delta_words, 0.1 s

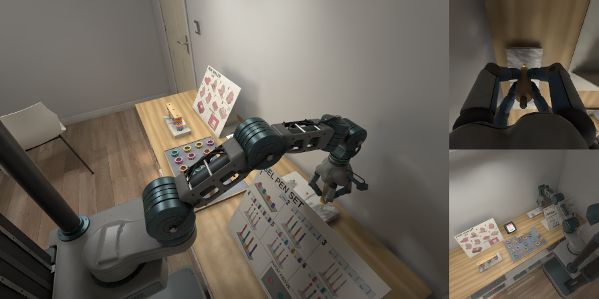R 327 645 514, 1 100 0, -95 1 32, 22, tips 0 -20 156, 21 0 156, 0 20 156, -20 0 156. Base. Camera 757, -3 64 77, 100 5 0

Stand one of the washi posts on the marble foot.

R down 20 tipaway 0 close 15t500514493i476500486m500478488r522500488 B500500500
